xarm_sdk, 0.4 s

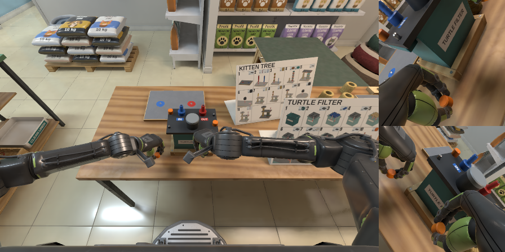R 401 -43 132, 0 0 -100, 92 39 0, 15, tips 15 30 124, 24 58 125, 7 61 125, -10 42 58, -22 41 53. L 430 141 55, -1 0 -100, -82 58 0, 14, tips 15 -31 125, 24 -60 125, 6 -59 126, -10 -42 58, -22 -41 53. Base. Head 0 52. Camera 98 1 681, 61 0 -79, 0 -100 0
right.set_servo_cartesian([401.3, -43.2, 132.5, -179.9, -0.2, 113.0])
right.set_gripper_position(129)
right.move_thumb(14.9, 30.0, 124.4)
right.move_index(23.6, 58.4, 125.2)
right.move_middle(6.7, 60.7, 125.5)
right.move_ring(-9.8, 42.2, 58.2)
right.move_little(-21.7, 40.5, 52.7)
left.set_servo_cartesian([430.1, 140.7, 54.9, 179.8, -0.3, -125.2])
left.set_gripper_position(125)
left.move_thumb(15.0, -30.5, 124.6)
left.move_index(23.8, -60.0, 125.4)
left.move_middle(6.2, -59.3, 125.8)
left.move_ring(-9.7, -42.3, 58.3)
left.move_little(-21.9, -40.9, 52.9)
base.move(0.0, 0.0, 0.0)
head.move(0.0, 52.1)

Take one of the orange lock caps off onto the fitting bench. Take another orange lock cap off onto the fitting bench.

right.set_servo_cartesian([396.4, -41.6, 56.7, -179.9, -0.3, 113.1])
right.set_gripper_position(0)
right.move_thumb(15.5, 36.9, 122.7)
right.move_index(22.8, 55.4, 124.2)
right.move_middle(6.7, 57.5, 124.3)
right.move_ring(-9.9, 42.3, 58.7)
right.move_little(-21.1, 41.0, 52.4)
left.set_servo_cartesian([430.2, 140.3, 22.0, 180.1, -0.9, -125.2])
left.set_gripper_position(0)
left.move_thumb(16.1, -37.4, 122.8)
left.move_index(22.6, -55.0, 123.8)
left.move_middle(6.4, -56.8, 124.3)
left.move_ring(-9.8, -42.3, 58.3)
left.move_little(-21.1, -40.7, 52.2)
base.move(0.0, 0.1, 0.0)
